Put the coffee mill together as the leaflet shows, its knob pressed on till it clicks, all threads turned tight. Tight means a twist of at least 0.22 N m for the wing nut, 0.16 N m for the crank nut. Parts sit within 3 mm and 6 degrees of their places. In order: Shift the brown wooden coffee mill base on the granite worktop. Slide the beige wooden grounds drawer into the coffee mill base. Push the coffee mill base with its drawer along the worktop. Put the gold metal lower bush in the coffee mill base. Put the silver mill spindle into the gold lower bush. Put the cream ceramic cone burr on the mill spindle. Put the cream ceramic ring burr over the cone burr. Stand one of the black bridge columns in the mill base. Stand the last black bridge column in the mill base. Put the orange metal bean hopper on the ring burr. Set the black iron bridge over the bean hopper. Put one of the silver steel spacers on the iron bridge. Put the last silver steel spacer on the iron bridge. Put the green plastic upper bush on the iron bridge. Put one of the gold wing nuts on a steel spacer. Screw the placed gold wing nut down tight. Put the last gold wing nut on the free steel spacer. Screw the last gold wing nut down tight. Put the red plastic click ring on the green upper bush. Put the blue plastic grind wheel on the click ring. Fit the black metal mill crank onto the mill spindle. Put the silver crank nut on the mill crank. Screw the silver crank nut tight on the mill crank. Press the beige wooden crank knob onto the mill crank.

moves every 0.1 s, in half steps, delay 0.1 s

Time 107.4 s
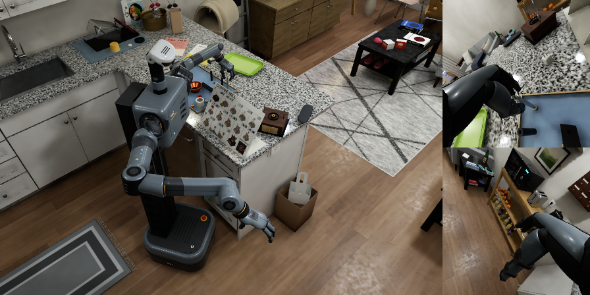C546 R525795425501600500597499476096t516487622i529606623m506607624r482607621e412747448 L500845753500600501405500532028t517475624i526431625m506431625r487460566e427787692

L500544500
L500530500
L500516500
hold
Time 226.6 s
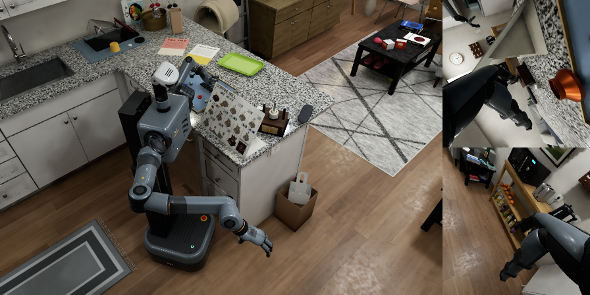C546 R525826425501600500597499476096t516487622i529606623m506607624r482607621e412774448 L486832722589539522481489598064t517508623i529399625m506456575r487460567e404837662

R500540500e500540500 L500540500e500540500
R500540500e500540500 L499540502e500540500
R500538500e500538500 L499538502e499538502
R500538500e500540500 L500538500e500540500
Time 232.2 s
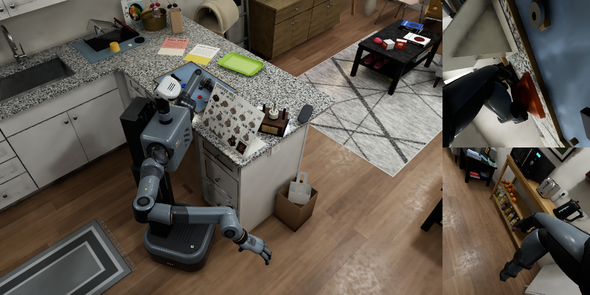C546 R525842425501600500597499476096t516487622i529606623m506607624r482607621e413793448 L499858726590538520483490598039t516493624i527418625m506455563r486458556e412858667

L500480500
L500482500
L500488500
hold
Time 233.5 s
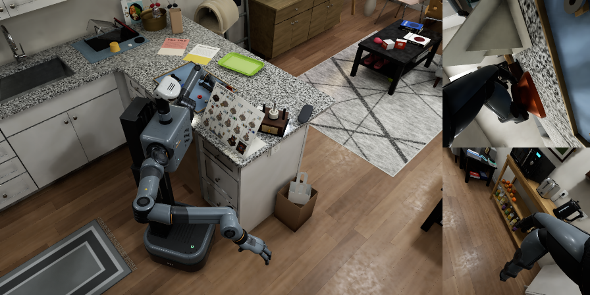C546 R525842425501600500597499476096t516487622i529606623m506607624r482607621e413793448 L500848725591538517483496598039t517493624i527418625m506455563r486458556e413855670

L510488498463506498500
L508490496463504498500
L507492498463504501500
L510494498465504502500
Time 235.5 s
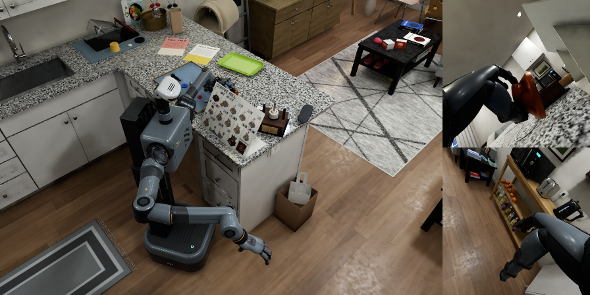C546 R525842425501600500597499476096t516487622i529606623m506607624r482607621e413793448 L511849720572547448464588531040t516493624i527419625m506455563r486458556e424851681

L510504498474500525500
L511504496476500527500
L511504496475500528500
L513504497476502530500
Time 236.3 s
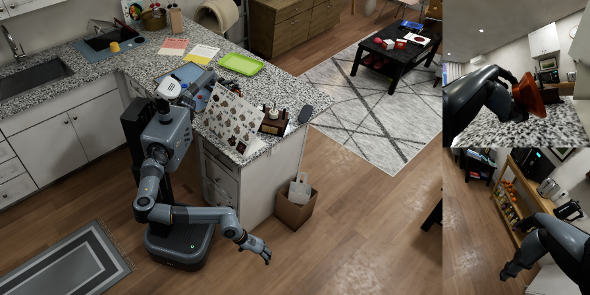C546 R525842425501600500597499476096t516487622i529606623m506607624r482607621e413793448 L515851717550550429429571500040t517493624i527419625m506455563r486458556e422844685

L511502496484500533500
L514504496485500534500
L514504496488498534500
L512504494490498535500
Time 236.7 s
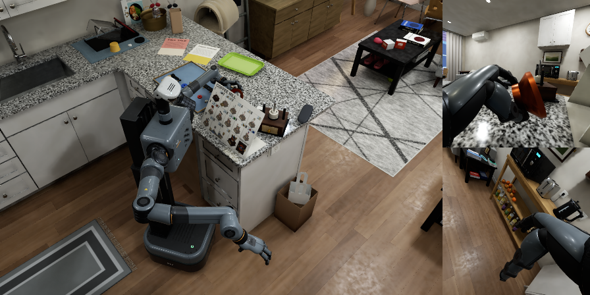C546 R525842425501600500597499476096t516487622i529606623m506607624r482607621e413793448 L518852716536552422413550493040t517493624i527419625m506455563r486458556e422839688

L512506494490500535500
L512508494491500537500e509460520
L514512496494498536500e509458520
L512516494495498537500e513462518
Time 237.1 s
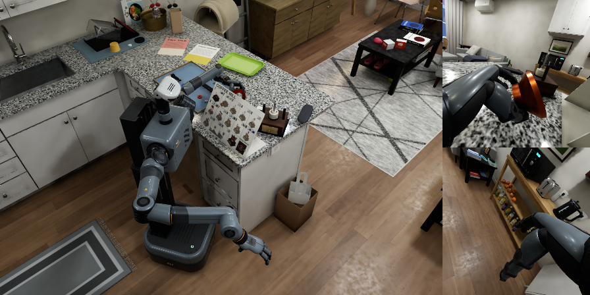C546 R525842425501600500597499476096t516487622i529606623m506607624r482607621e413793448 L520854715522553418403523489040t517493624i527419625m506455563r486458556e423831692

L512518494497498536500e517466517
L512522494499498533500e517468514
L512530494500498526500
L512536494500500516500
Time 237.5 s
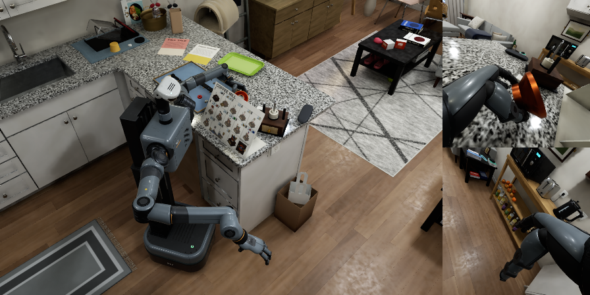C546 R525842425501600500597499476096t516487622i529606623m506607624r482607621e413793448 L522859714508555417401496488040t517493624i527419625m506455563r486458556e426824696

L508534496
L503526497
L498514499
hold
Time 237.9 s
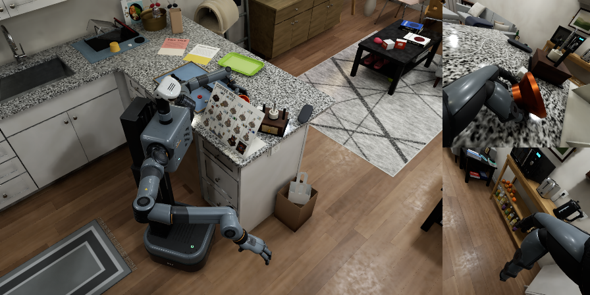C546 R525842425501600500597499476096t516487622i529606623m506607624r482607621e412793448 L524866713504556417401489488040t517493624i527419625m506455563r486458556e429825696

hold
hold
L500502500
L499506502
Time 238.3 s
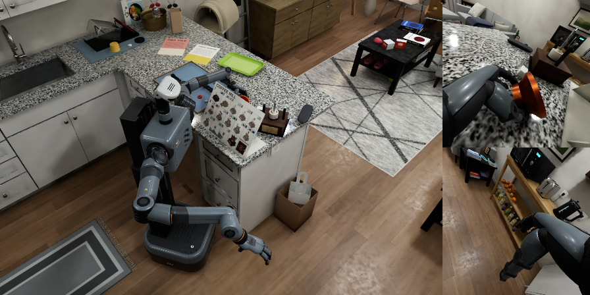C546 R525842425501600500597499476096t516487622i529606623m506607624r482607621e413793448 L524867713504556417401489488040t517493624i527419625m506455563r486458556e429825696

L499506502
L500506500499500502500
L499506504
L498506509
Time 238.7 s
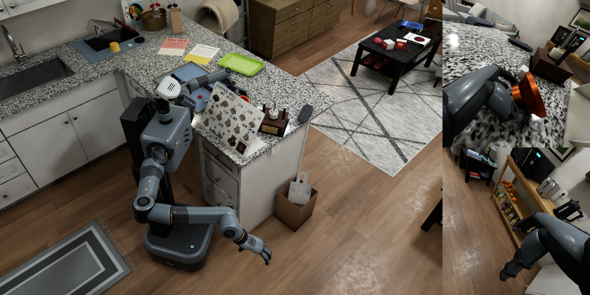C546 R525842425501600500597499476096t516487622i529606623m506607624r482607621e413793448 L524868713504555417401489488040t518493624i527419625m506455563r486458556e430826696

L499506507t504465494
hold
hold
hold
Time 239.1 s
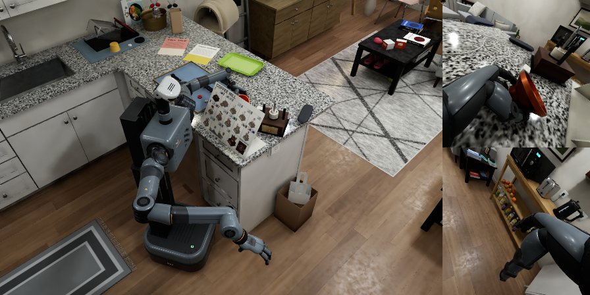C546 R525842425501600500597499476096t516487622i529606623m506607624r482607621e413793448 L524869714504555417401489488040t518493624i527419625m506455563r486458556e431826696

Lt503474497i498525495
L500500500501500498500t501491500i499508499
L501500506t500501500i500499500
L499500514t500501500i500499500
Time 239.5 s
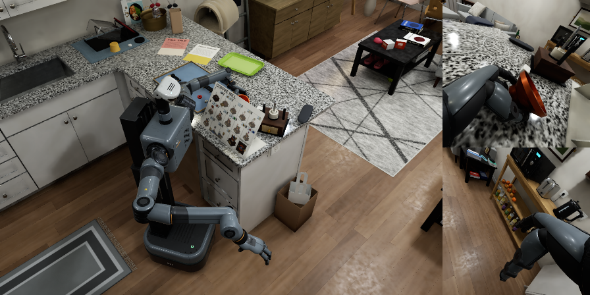C546 R525842425501600500597499476096t516487622i529606623m506607624r482607621e413793448 L524869714504555417401489488040t517493624i527418625m506455563r486458556e431826696

L499498527t500501500i500499500
L500494538t500502500i500498500
L499490543t501505500i501494500m500500502r500501502
L499488543t501510500i501487500m500501506r500501505
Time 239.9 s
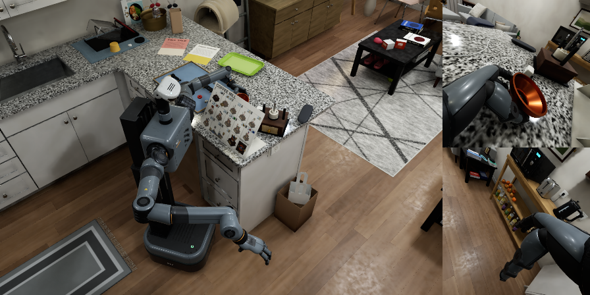C546 R525842425501600500597499476096t516487622i529606623m506607624r482607621e412793448 L524869720505556417401489488045t517496624i527415625m506455563r486458556e436826696

L497480539t501515498i502481499m500500506r500500506
L498474534t501517496i502481497m500500506r500501506
L497468529t501513496i501491498m500500506r500501505
L500464523t500502499i500501500r500501504
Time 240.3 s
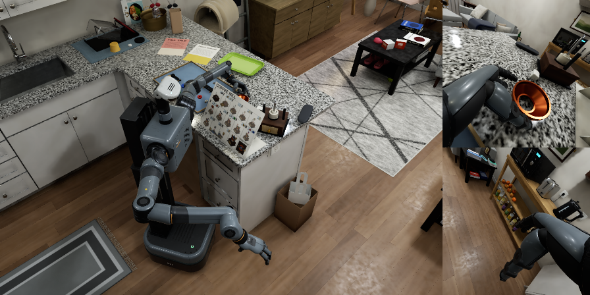C546 R525842425501600500597499476096t516487622i529606623m506607624r482607621e413793448 L523865729505556417401490487070t517512622i529394624m506455569r487458562e445823697

L500466516t500496501m500501503
L500470510t499495502
L499484504m500500501
hold
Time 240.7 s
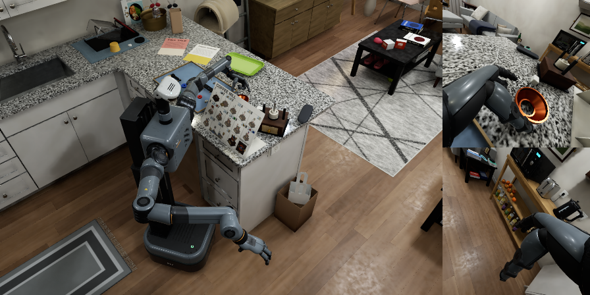C546 R525842425501600500597499476096t516487622i529606623m506607624r482607621e412793448 L523857733505556417401490487071t517513621i529395624m506456574r487459566e449819698

L500500500
hold
Le500494500
R500494500 L498494499
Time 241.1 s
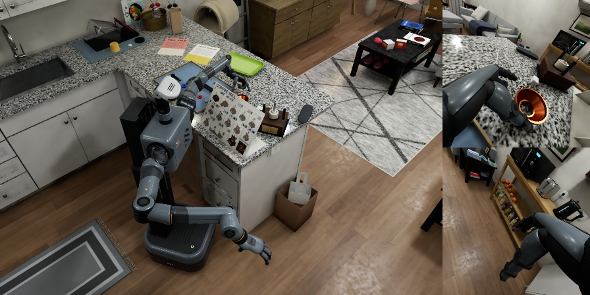C546 R525842425501600500597499476096t516487622i529606623m506607624r482607621e413793448 L523857733505556417401489488070t517512622i529395624m506456575r487459566e449819698

R500484500e500484500 L498484499e497480500
R498472499e500470500 L500472500e500468500
R498462499e500462500 L500462500e500462500
R499454502e500460500 L499454502e497458500
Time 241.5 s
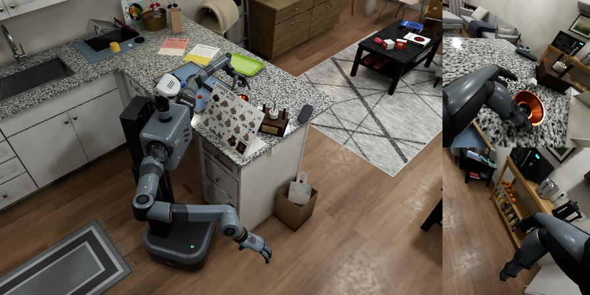C546 R525837425501600500597499476096t516487622i529606623m506607624r482607621e413789448 L523852733505556417401489487070t517512622i529395624m506456575r487459566e449814698

R499454502e500460500 L500452500e496458502
R500462500e500466500 L500462500e497466500
R500470500e500470500 L500470500e500470497
R500468500e500468500 L500466500e500466497
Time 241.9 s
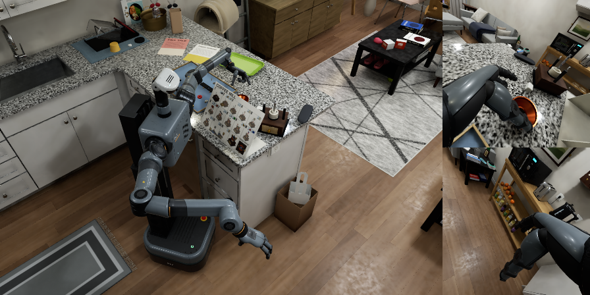C546 R525828425501600500597499476096t516487622i529606623m506607624r482607621e412781448 L523843733505556417401490487070t517512622i529395624m506456575r487459566e448806698

R500462500e500462500 L500462500e500462500
R500464500e500464500 L500466500e500466500
R500470500e500470500 L500470500e500470500
R500472500e500472500 L500472500e498472499
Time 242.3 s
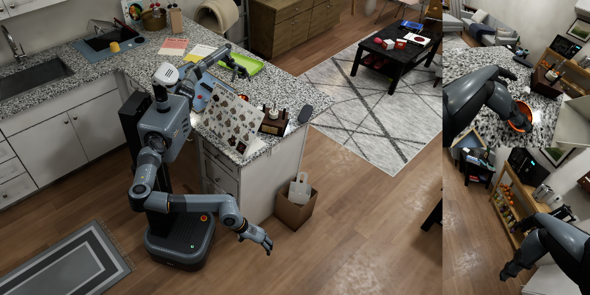C546 R525820425501600500597499476096t516487622i529606623m506607624r482607621e412773448 L523835733505556417401489487070t517512622i529395624m506456575r487459566e448798698

R500472500e500472500 L500472500e498472499
R498472499e500472500 L500472500e500472497
R500470500e500470500 L498468499e500468500
R500464500e500466500 L498464499e498464499
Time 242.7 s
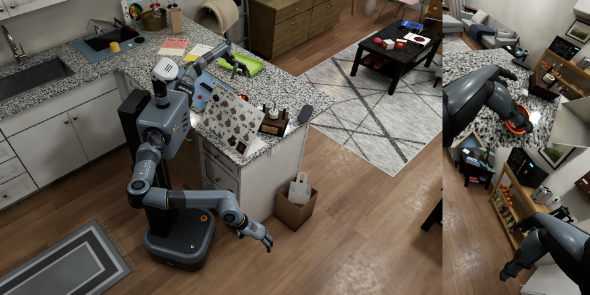C546 R525814425501600500597499476096t516487622i529606623m506607624r482607621e412767448 L523829733505556417401489487070t517512622i529395624m506456575r487459566e448792698

R500460500e500462500 L500462500e500462500
R500466500e500464500 L500464500e500464500
R500468500e500466500 L500466500e500466500
R500468500e500466500 L500468500e500466500
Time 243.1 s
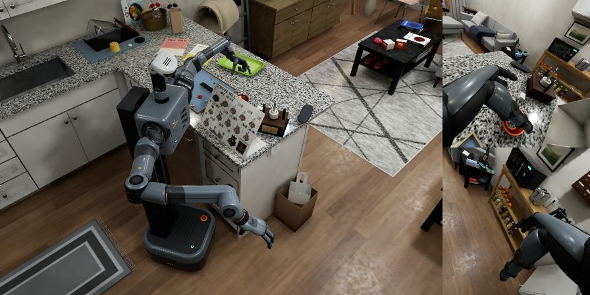C546 R525806425501600500597499476096t516487622i529606623m506607624r482607621e412759448 L523821733505556417401489487070t517512622i529395624m506456575r487459566e448784698

R498468499e500468500 L500470500e500468500
R498470499e500470500 L500470500e500472500
R500470500e500470500 L500470500e500472500
R500472500e500472500 L500474500e501472498
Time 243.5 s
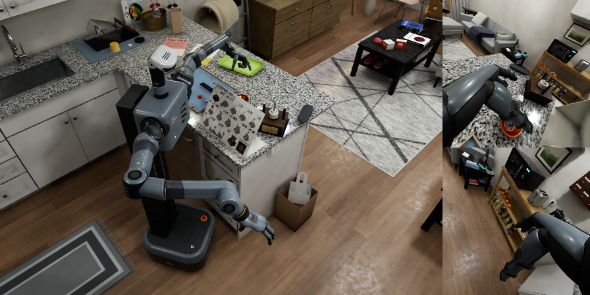C546 R525799425501600500597499476096t516487622i529606623m506607624r482607621e412752448 L523814733505556417401490487070t517512622i529395624m506456575r487459566e448777698

R500480500e500472500 L500480500e504474498
R500492500e501482498 Le504484498
hold
hold
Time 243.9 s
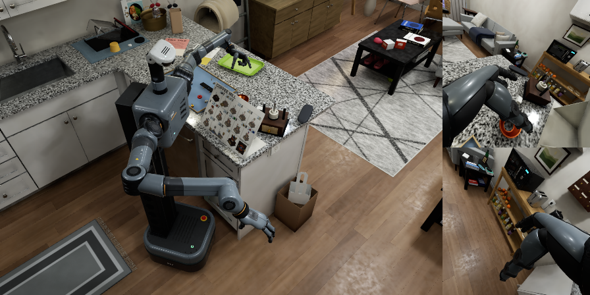C546 R525795425501600500597499476096t516487622i529606623m506607624r482607621e412746448 L523811733505556417401489488070t517512622i529395624m506456575r487459566e449771698

L500498500
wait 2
Lt500502499i500496499m500499504r500500501
R500500500 Lt500510495i501488494m500492519r500499512
Lt500518490i502483490m500460538r499478539
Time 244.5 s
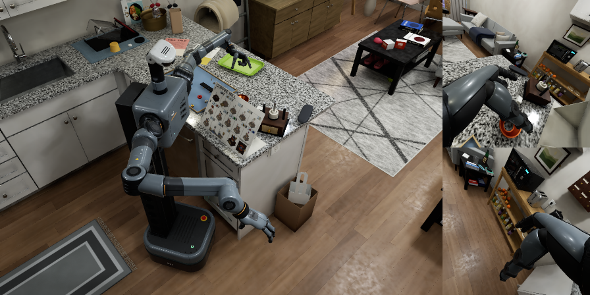C546 R525795425501600500597499476096t516487622i529606623m506607624r482607621e412747448 L523810733505556417401489488071t517512622i529394623m506456576r487459566e449771698

Lt500521487i502481486m500427531r495435544
Lm500428512r493417524
Lt500507494i501490491r494438501
Lt500503496i501496495m500479493
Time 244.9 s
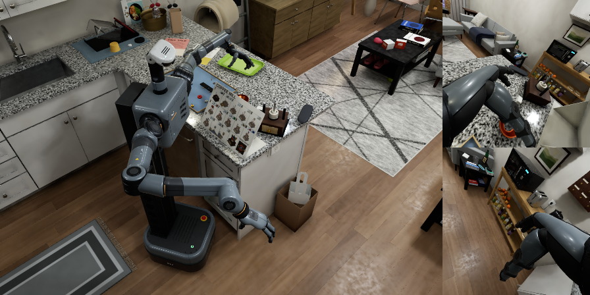C546 R525796425501600500597499476096t516487622i529606623m506607624r482607621e412747448 L523810733504556417401489488096t517534610i531374611m506390615r483403616e449771698

Lm500491496r499487493
hold
L500500500502500501500
L501502496507506501500
